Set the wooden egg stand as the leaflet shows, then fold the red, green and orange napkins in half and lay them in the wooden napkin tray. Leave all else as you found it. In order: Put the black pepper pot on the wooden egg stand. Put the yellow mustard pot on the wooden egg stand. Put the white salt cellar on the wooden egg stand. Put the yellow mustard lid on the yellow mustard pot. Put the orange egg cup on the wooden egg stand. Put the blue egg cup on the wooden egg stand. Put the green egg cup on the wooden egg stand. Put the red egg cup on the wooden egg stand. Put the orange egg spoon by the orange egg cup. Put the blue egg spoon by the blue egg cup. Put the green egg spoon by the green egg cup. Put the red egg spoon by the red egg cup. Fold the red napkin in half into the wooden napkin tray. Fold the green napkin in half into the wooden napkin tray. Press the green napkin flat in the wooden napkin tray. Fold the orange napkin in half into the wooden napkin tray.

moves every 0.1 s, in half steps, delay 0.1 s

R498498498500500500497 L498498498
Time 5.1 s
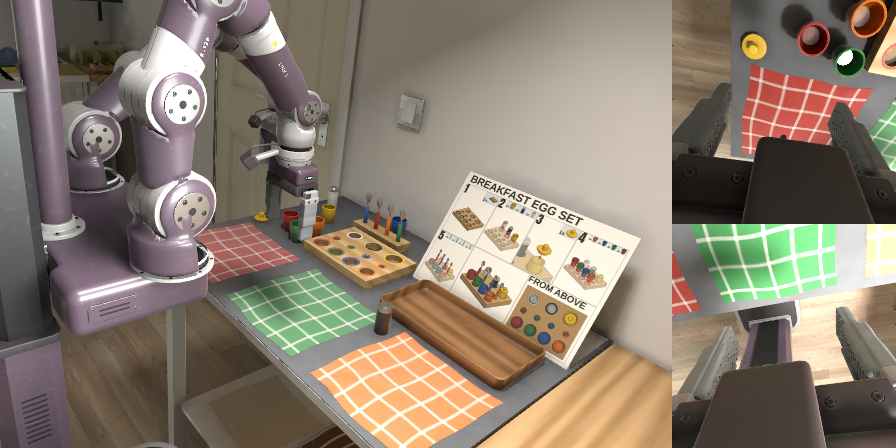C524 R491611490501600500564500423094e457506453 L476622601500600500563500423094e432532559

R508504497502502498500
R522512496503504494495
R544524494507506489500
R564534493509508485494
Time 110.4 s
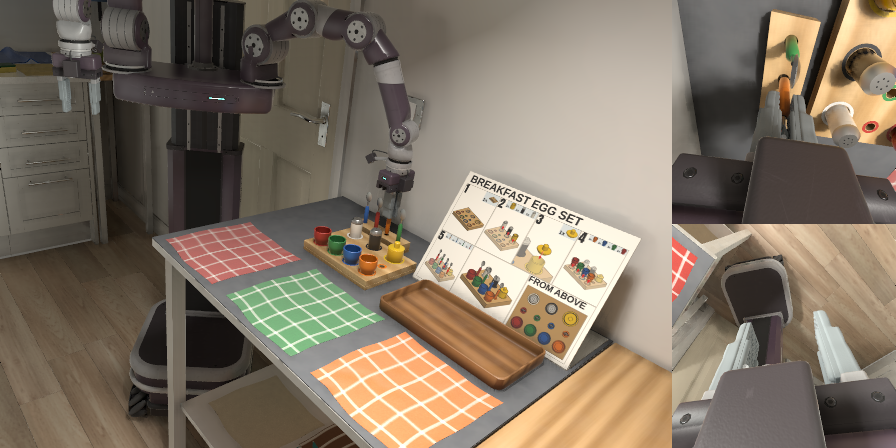C524 R361590576500600500400500496055e363478618 L558642593500600500423500437011e524527612

L493424462
L488452433
L486482409
L484498401
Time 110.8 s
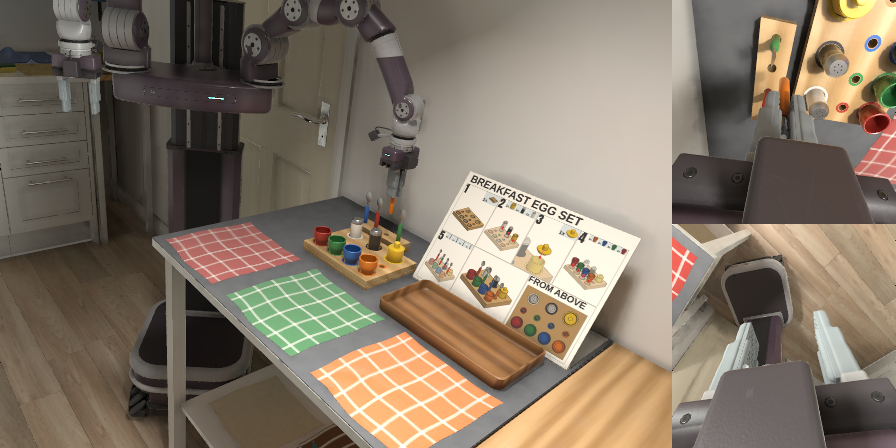C524 R361589576500600499400500495055e363478618 L556626585500600501423500436011e518517609

L483500399
L482498401
L482500403
L482516409
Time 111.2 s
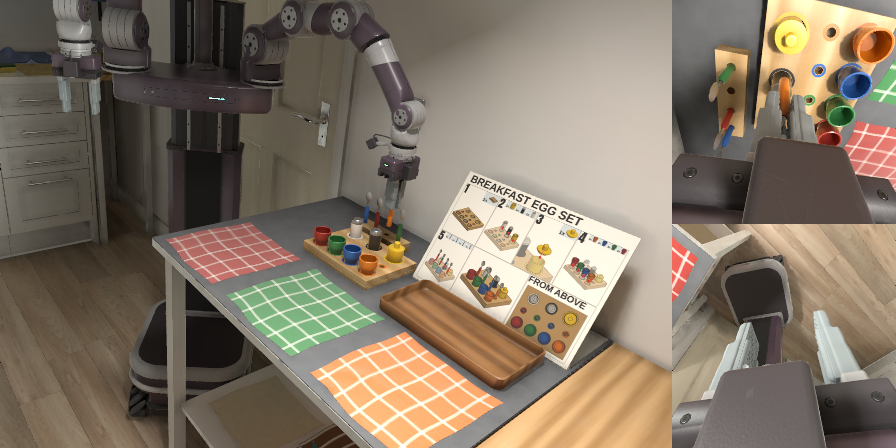C524 R361590576500600499400500495055e363478618 L553626563499600501423500436011e514524598

L485534423
L492552455
L497562484
L498554500
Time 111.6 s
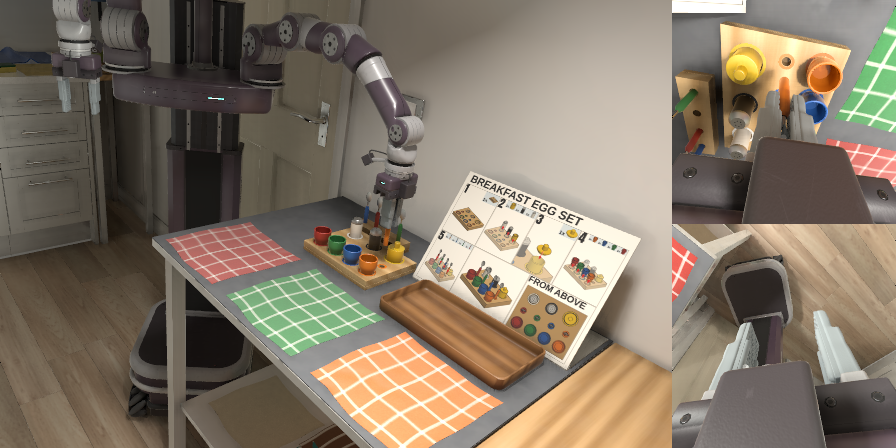C524 R361590576500600499400500495055e363478618 L550633547499600501423500437011e512538589

L498536504
L498516504
hold
L498498502
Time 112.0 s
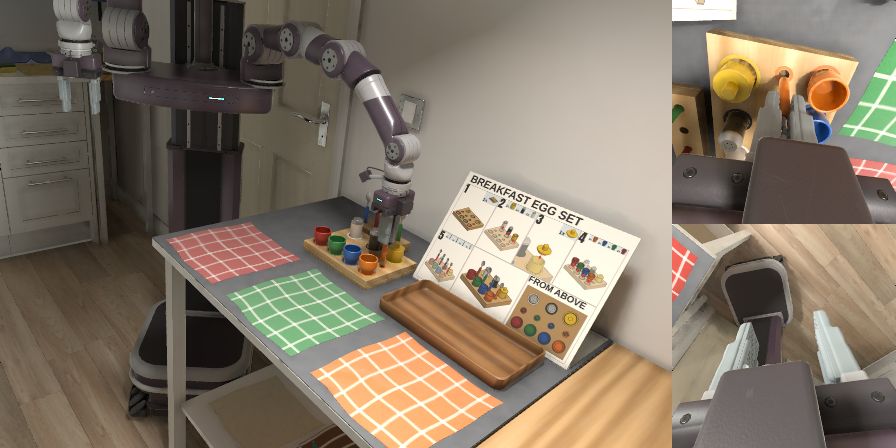C524 R361589576500600499400500495055e363478618 L550641547499600500423500437011e512545589

hold
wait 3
L498496502
hold
hold
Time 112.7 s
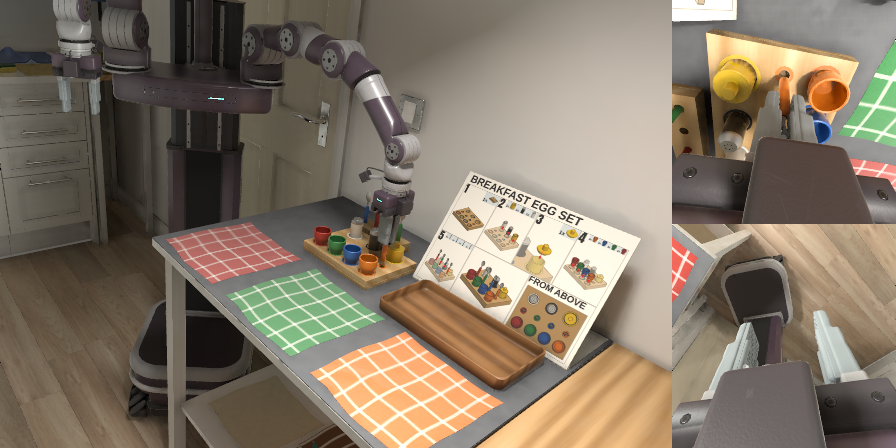C524 R361590576500600499400500495055e363478618 L550641547499600500423500437011e512545589

hold
L498500502
L498504502
L498508502
L498508502
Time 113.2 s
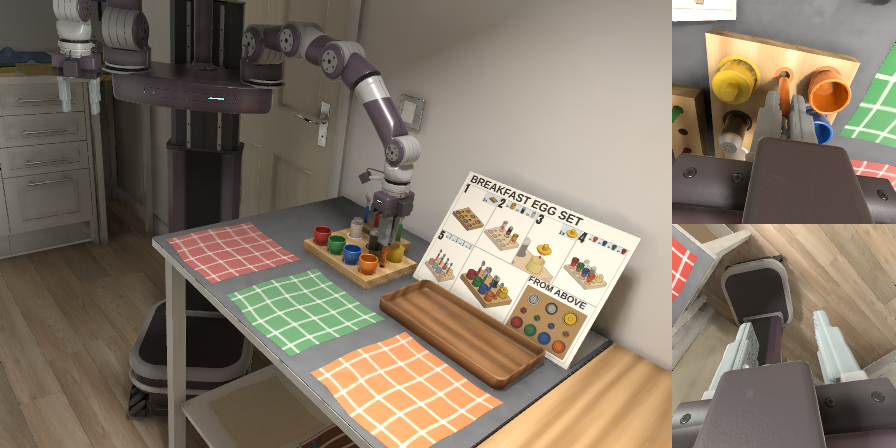C524 R361590576500600499400500495055e363478618 L550642547499600501423500437011e513545589

L498508502
L498508502
L498508502
L498506502
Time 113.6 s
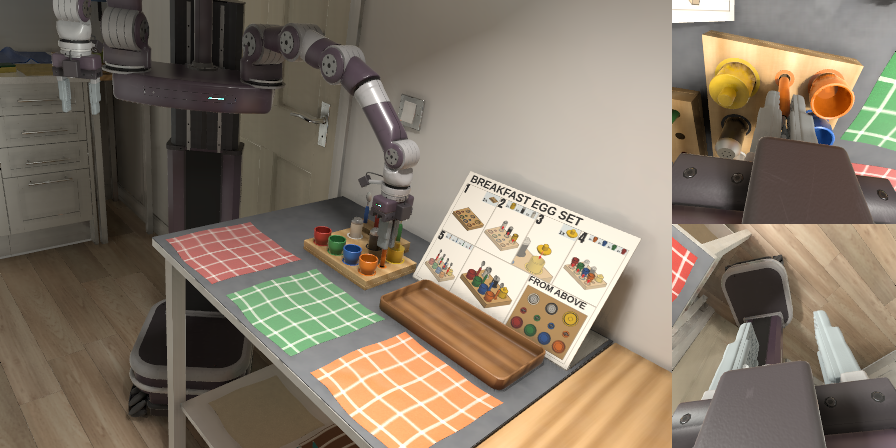C524 R361590576500600499400500495055e363478618 L550645547499600501423500437011e513548589

L498506502
L498506502
L498508502
L498508502
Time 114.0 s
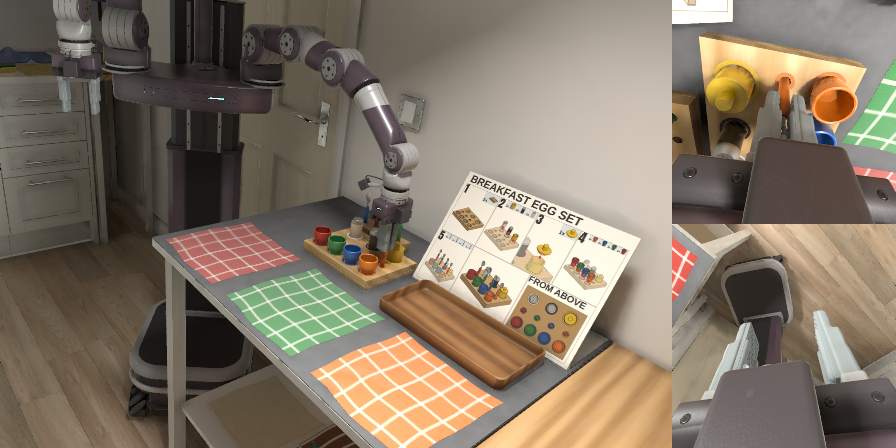C524 R361590576500600499400500495055e363478618 L550647547499600500423500437011e513550589

L498506502
L498506502
L496506502
L496506502
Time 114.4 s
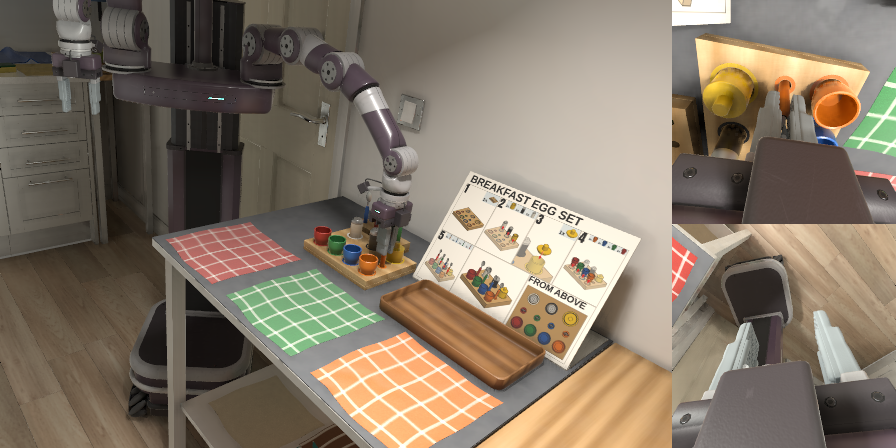C524 R361590576500600499400500495055e363478618 L550649547499600500423500437011e513552589

L498506502
L498496502
hold
hold
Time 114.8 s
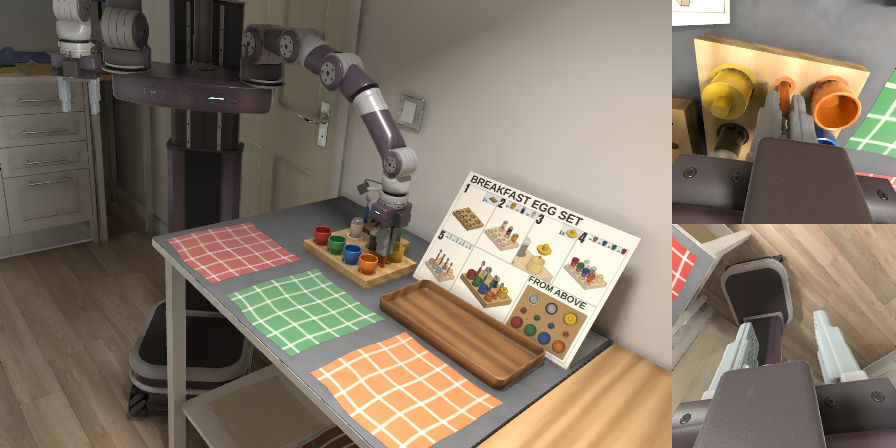C524 R361590576500600499400500495055e363478618 L550649547500600500423500437011e513552589

hold
hold
hold
L498498502500500500511
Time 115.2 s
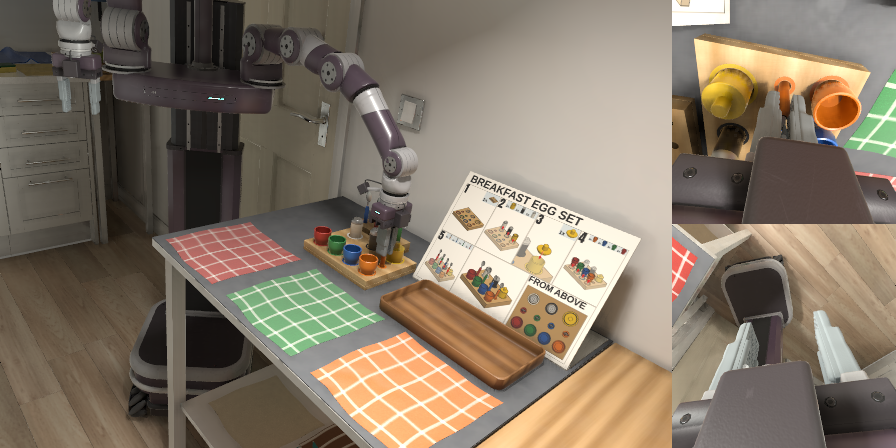C524 R361590576500600499400500495055e363478618 L550649547499600500423500437011e513552589

hold
hold
hold
L498490502
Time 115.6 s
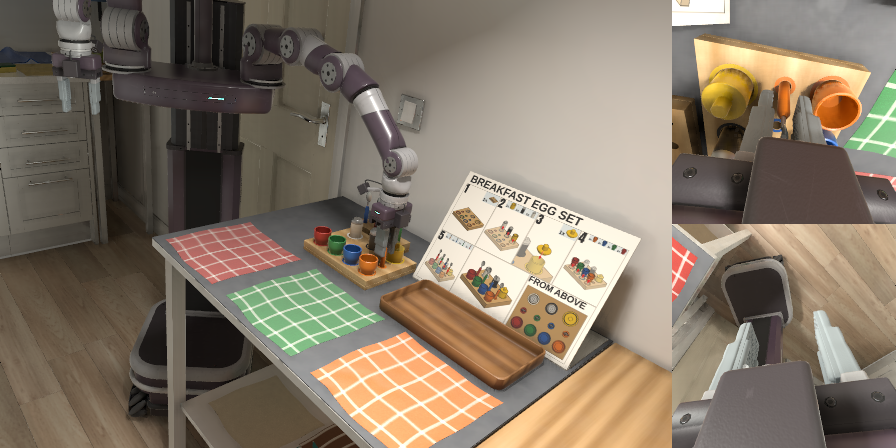C524 R361590576500600499400500495055e363478618 L550649547499600500423500437022e513552589

L498474502
L498454500
L498430502500500500503
L497412506500500500504
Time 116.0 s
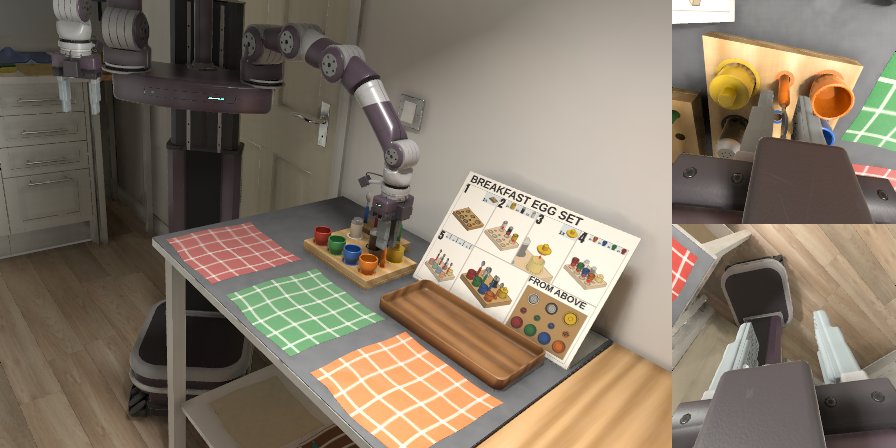C524 R361590576500600500400500495055e363478618 L550643547500600500423500437022e513547589

L496412522
L494430543
L492460569
L488486589500500500504
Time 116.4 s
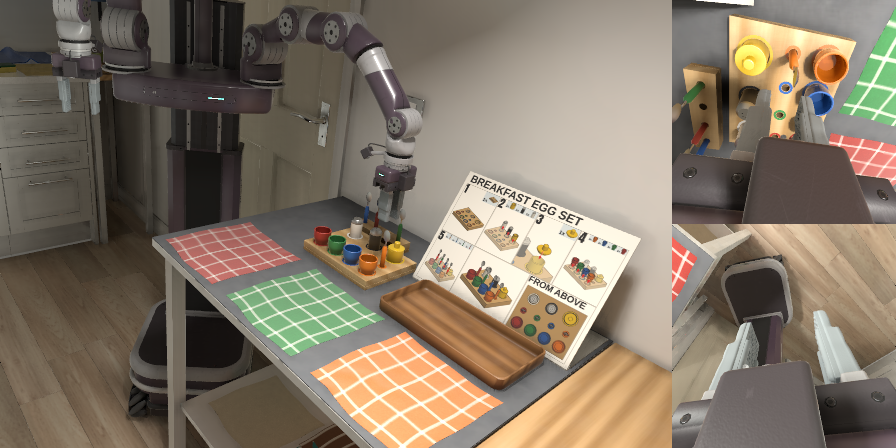C524 R361590576500600500400500495055e363478618 L549627553500600499423500437026e512529592

L486496600
L488498599
L488498599
L486498600502500502503
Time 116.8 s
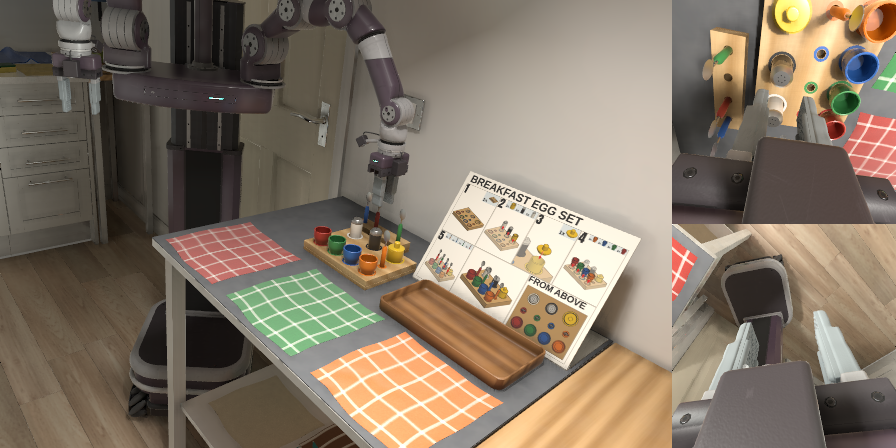C524 R361590576500600500400500495055e363478618 L547627573500600499423499436030e513518602

L486498600
L486498600
L486498600
L488504595502500500503
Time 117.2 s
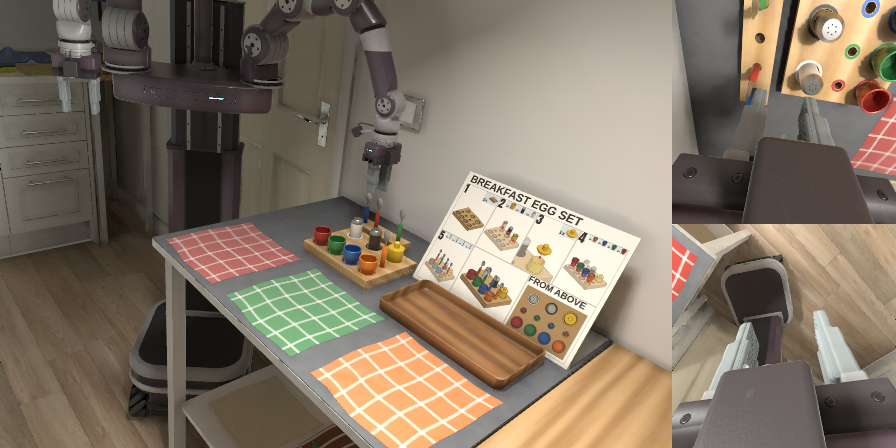C524 R361590576500600500400500495055e363478618 L545626594500600499423499436033e515511612

L489522583
L489542563
L495556535
L497560512
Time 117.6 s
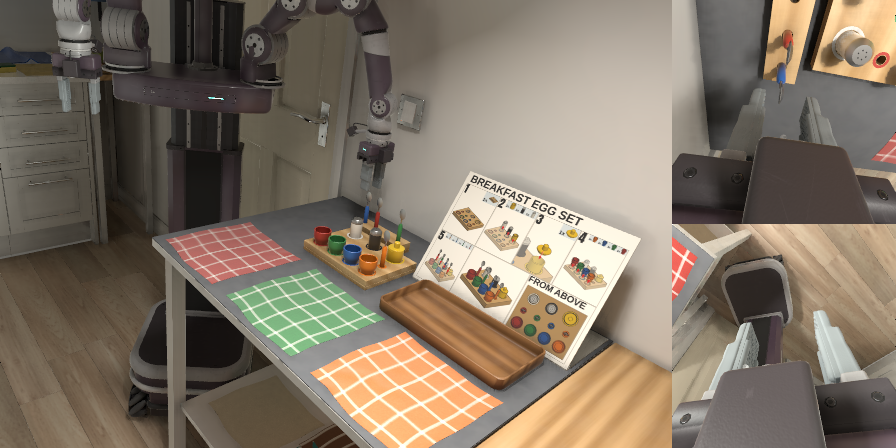C524 R361589576500600499400500496055e363478618 L543633610500600499423499436036e518511621

L498548502
L496530500
hold
L498500502
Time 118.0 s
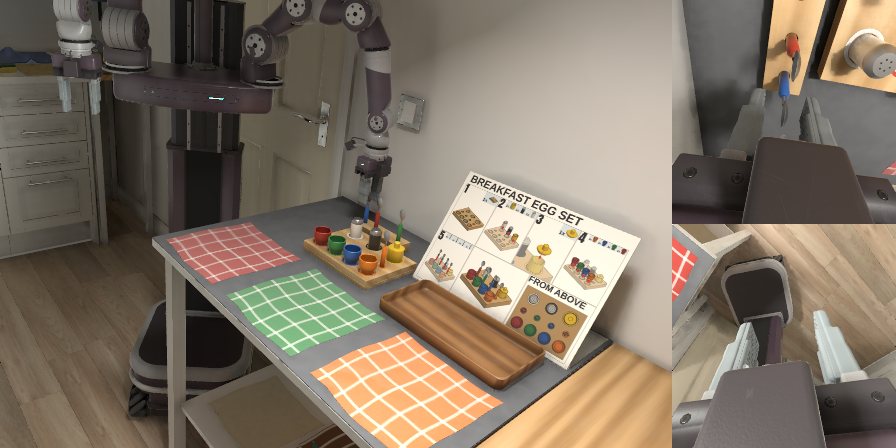C524 R361589576500600499400500495055e363478618 L543642610500600500423500436036e522520620

hold
hold
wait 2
L498498500
L498498498
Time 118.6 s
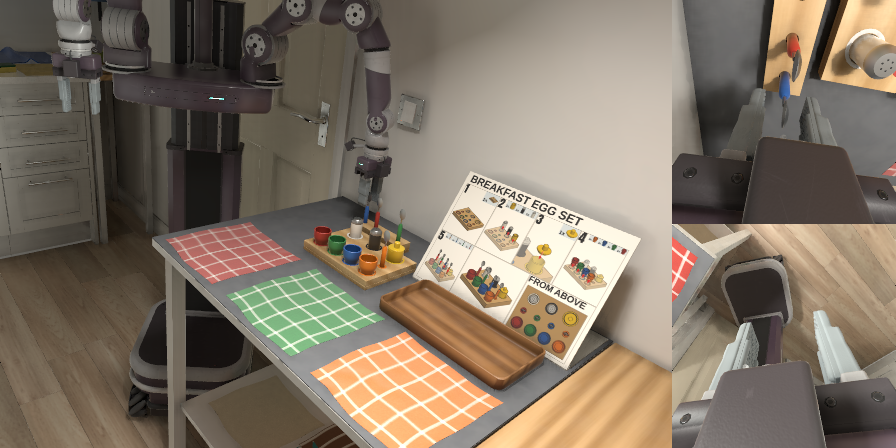C524 R361589576500600499400500495055e363478618 L543642610500600500423500436036e522520620

hold
hold
L498510502500500500497
L496522504
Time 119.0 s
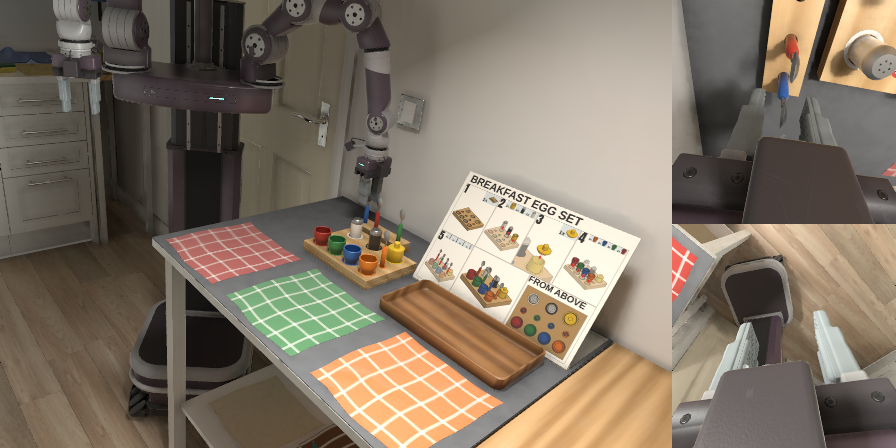C524 R361589576500600499400500495055e363478618 L543642610500600500423500436034e522520619

L496528504500500500496
L498526502500500500493
L498522500
L498516500
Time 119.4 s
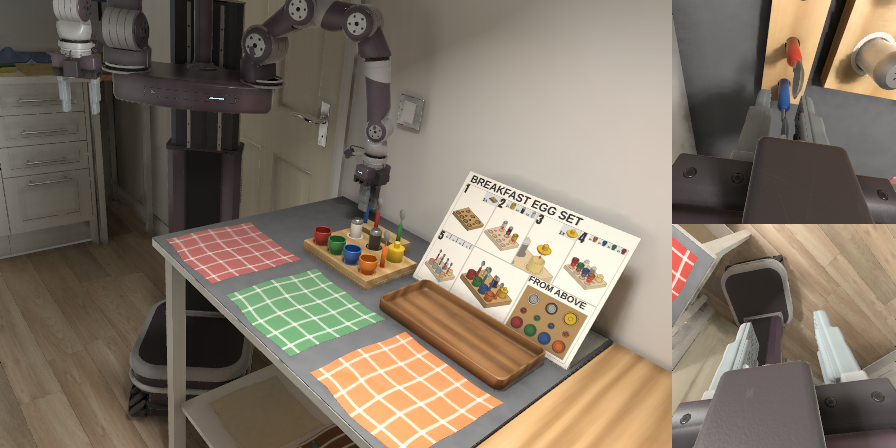C524 R361589576500600499400500495055e363478618 L543649610499600500423500436026e524525619

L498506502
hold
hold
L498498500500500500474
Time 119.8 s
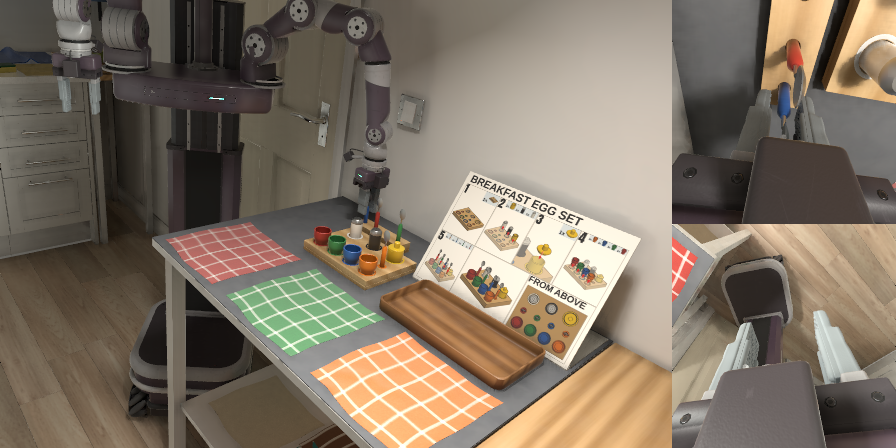C524 R361589576500600499400500495055e363478618 L543650610499600500423500436026e524527619

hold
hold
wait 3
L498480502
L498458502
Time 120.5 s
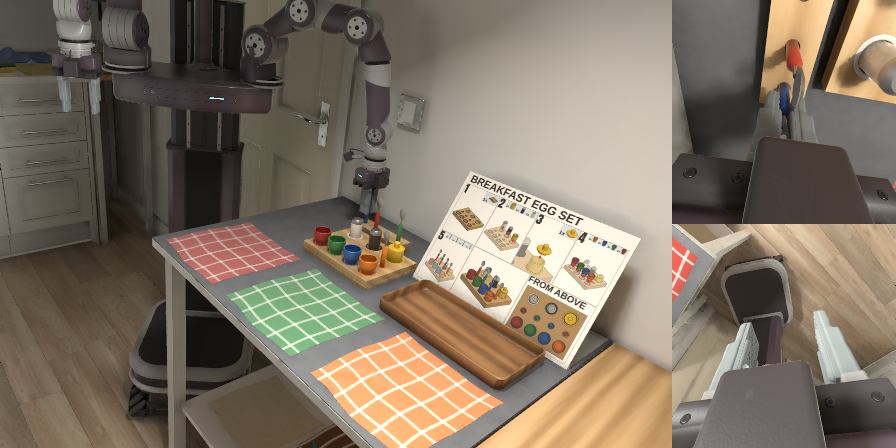C524 R361589576500600499400500495055e363478618 L543650610499600500423500436011e524527619

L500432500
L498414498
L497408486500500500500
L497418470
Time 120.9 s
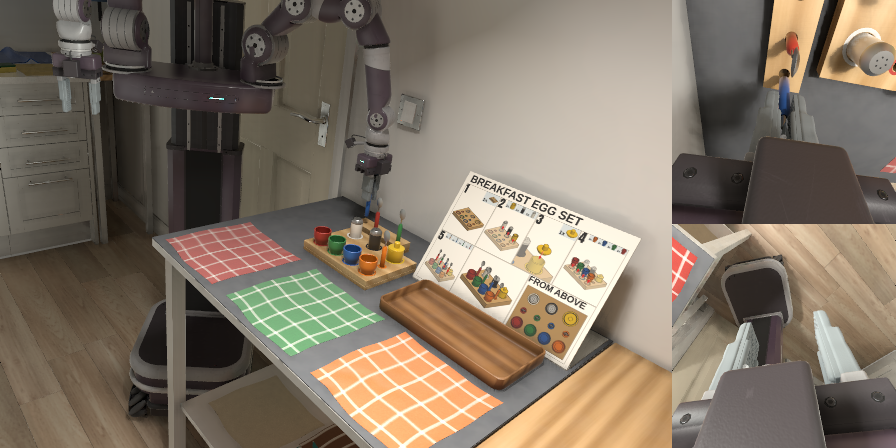C524 R361590576500600499400500495055e363478618 L543638610500600500423500436012e520516620

L497450442
L497480416
L496498404
L496500402
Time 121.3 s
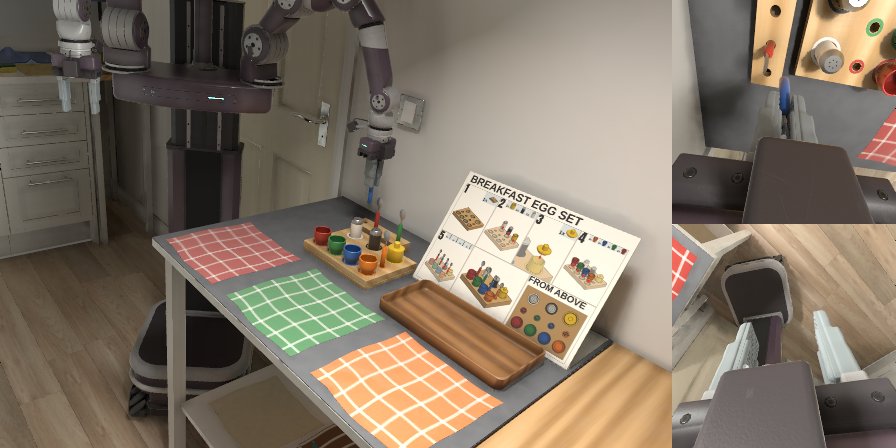C524 R361589576500600499400500495055e363478618 L543626598500600501423500436011e514509615

L492500402
L492498404
L494498404
L494502406
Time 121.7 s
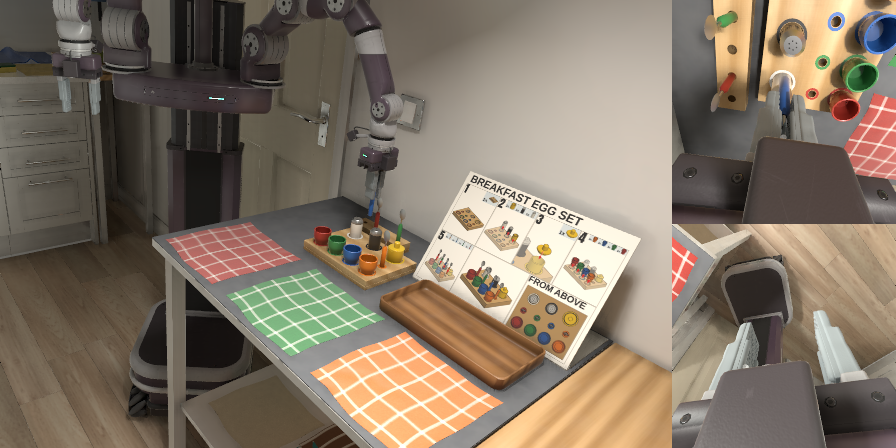C524 R361590576500600499400500495055e363478618 L542626577500600501423500436011e511514604

L495520418
L495542436
L497558462
L499562488
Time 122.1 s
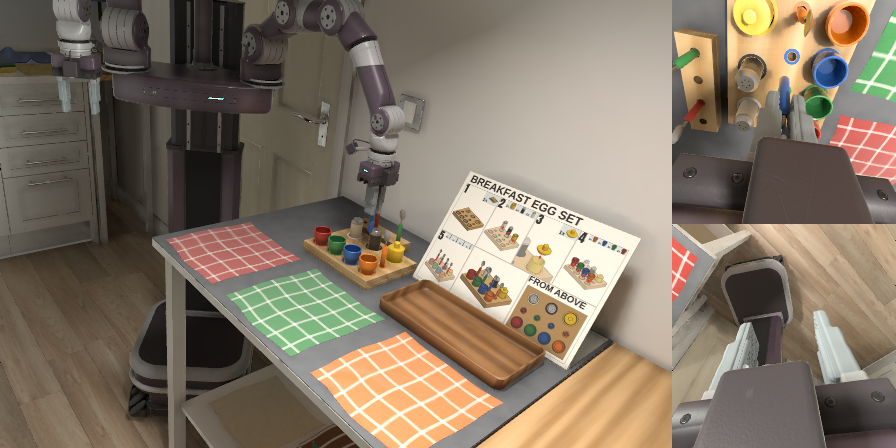C524 R361590576500600499400500495055e363478618 L541631560499600501423500436011e509523594

L498550500
L498532504
L498516502
hold
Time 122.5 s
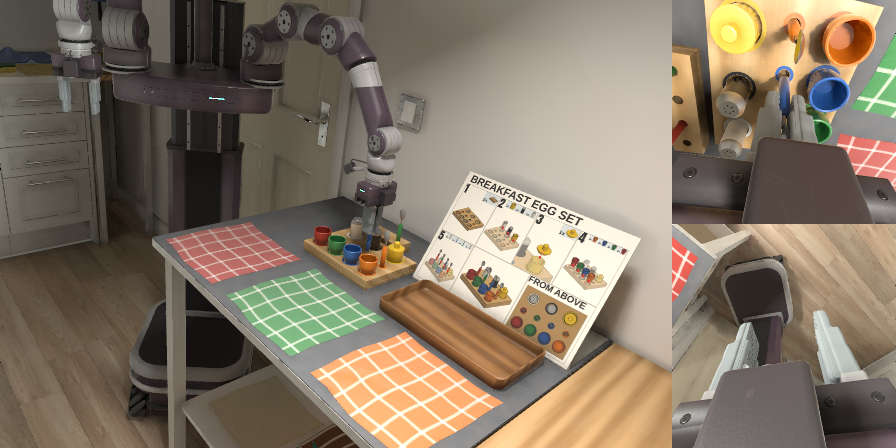C524 R361589576500600499400500496055e363478618 L541642558499600500423500436011e510533592

hold
hold
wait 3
L498498504
hold
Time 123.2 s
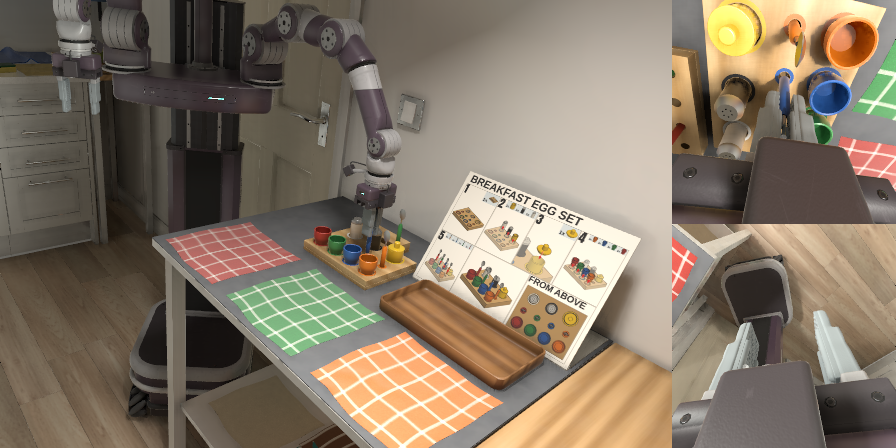C524 R361590576500600499400500495055e363478618 L541643558500600500423500436011e510533592

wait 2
L496498500
L496502500
L496504502
L498506502
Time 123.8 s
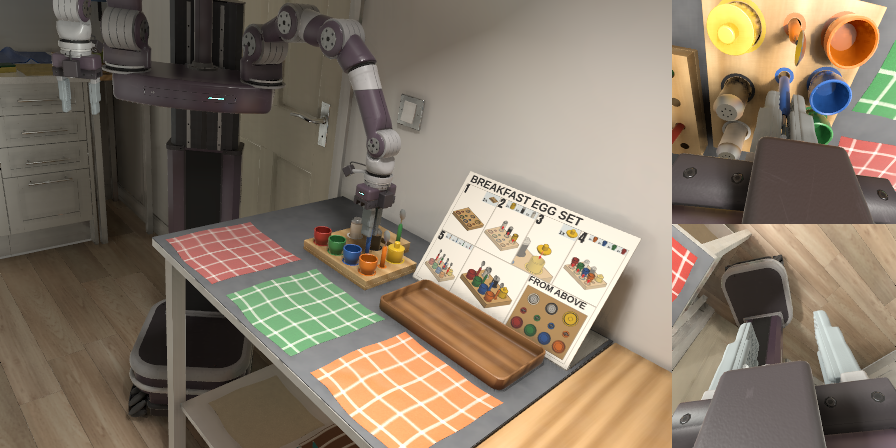C524 R361590576500600499400500495055e363478618 L541643558500600500423500436011e510534592

L498506502
L498506502
L498506502
L498506502
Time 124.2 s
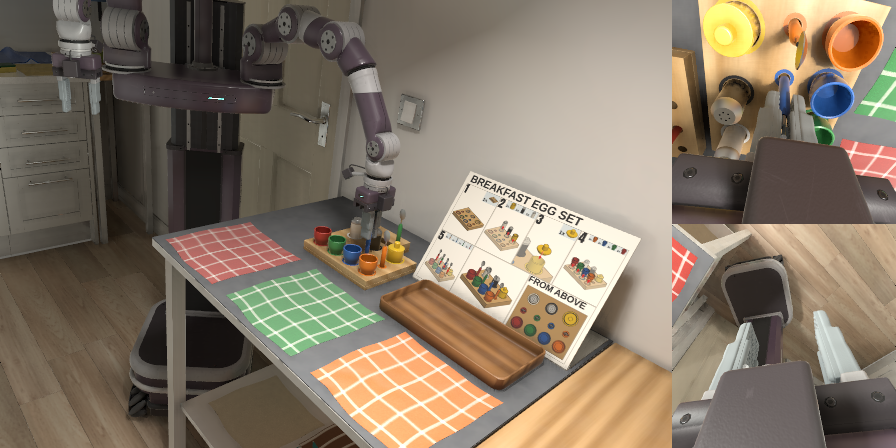C524 R361590576500600499400500495055e363478618 L541645558500600500423500436011e511535591

L498506502
L498508500
L498508500
L498506502
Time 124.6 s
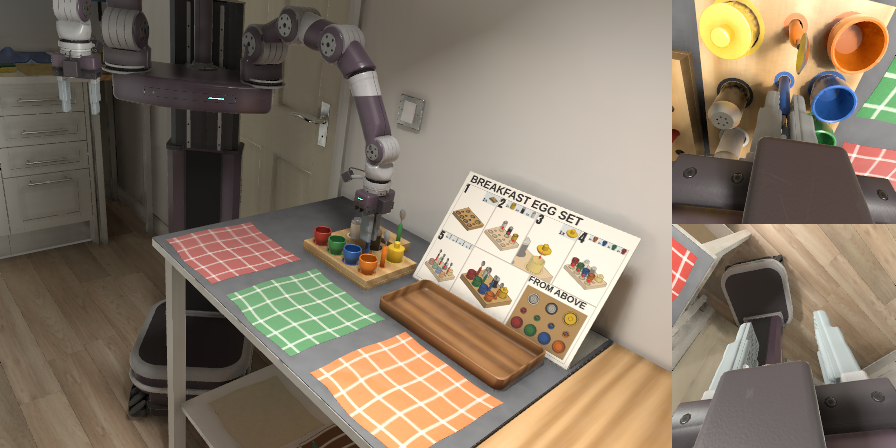C524 R361590576500600499400500495055e363478618 L540647558500600500423500436011e511537591

L498506502
L498508502
L498508502
L498506502
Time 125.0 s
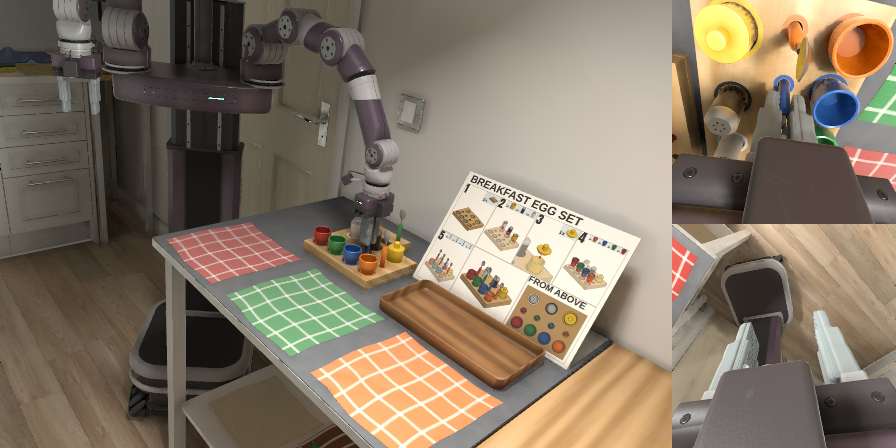C524 R361590576500600499400500495055e363478618 L540649558500600500423500436011e511539591

L498498502
hold
hold
hold
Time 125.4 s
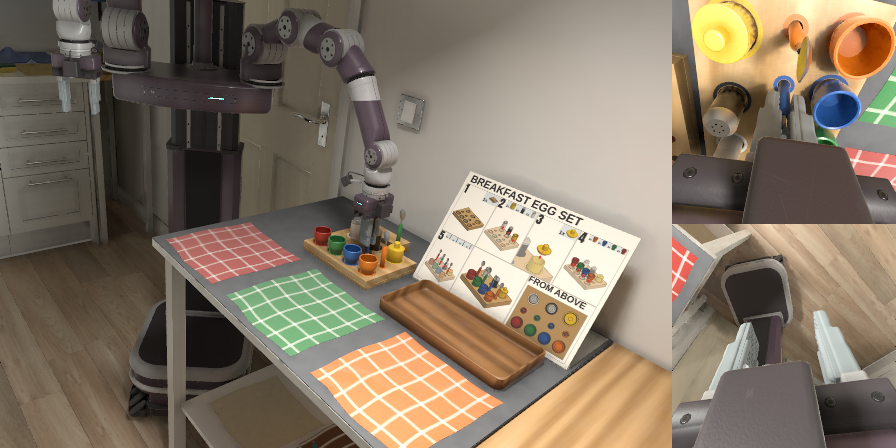C524 R361590576500600499400500495055e363478618 L540650558500600500423500436011e511539591

hold
hold
L498498502500500500511
hold
L500496500
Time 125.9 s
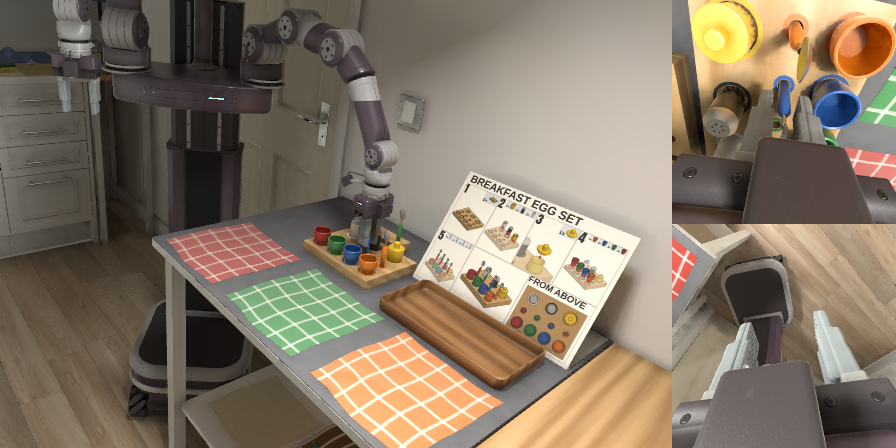C524 R361590576500600499400500495055e363478618 L540650558500600500423500436022e511539591

L500480500
L498458502
L498432502
L500412502500500500505
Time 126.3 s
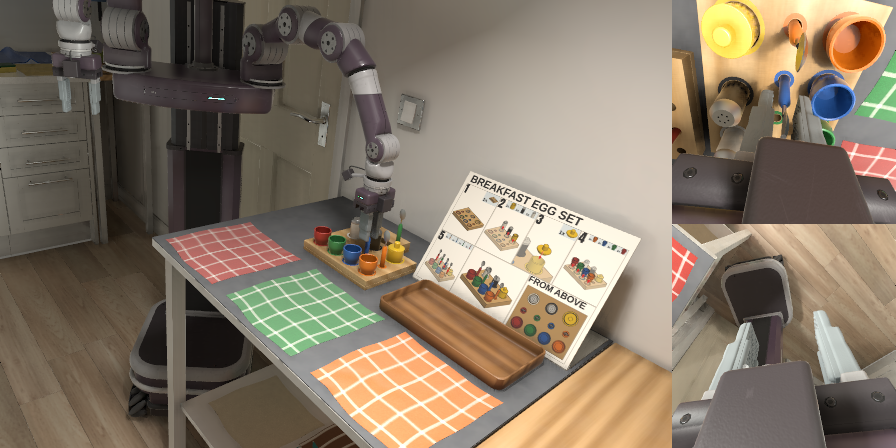C524 R361590576500600500400500495055e363478618 L540644558500600500423500436022e511535591

L511410515
L527426534500500500504
L547456552
L560484569502500502503
